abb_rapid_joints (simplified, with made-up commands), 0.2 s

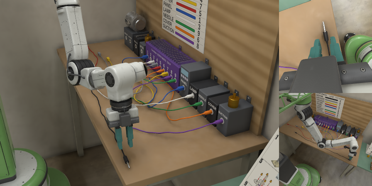R joints 98 24 -28 94 7 -105 26, 375 -539 914, -2 -19 -98, -100 8 0, 24. Torso joints 551. Base. Camera 121 -1336 1553, 32 82 -48, 93 -37 -2
MoveAbsJ [98.1,23.9,-28.3,93.6,6.9,-104.7,26.0], v10, fine, tool0;
g_MoveTo 23.5;
Set_torso [551.0];
Set_base [0.0,0.0,0.0];

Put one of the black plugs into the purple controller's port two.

MoveAbsJ [98.2,22.5,-28.4,92.5,6.3,-102.3,25.3], v100, fine, tool0;
Set_base [0.1,0.0,0.0];
